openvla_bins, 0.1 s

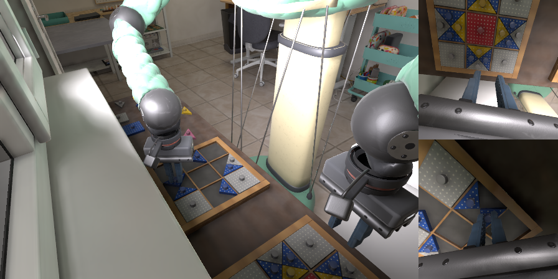R -89 100 647, 6 79 61, -100 3 7, 11. L 221 146 396, 7 79 61, -42 -53 73, 28. Base. Camera 502, -7 -79 -60

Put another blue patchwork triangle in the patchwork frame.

128 128 128 128 128 128 0 128 128 128 128 128 128 66 128 128 128
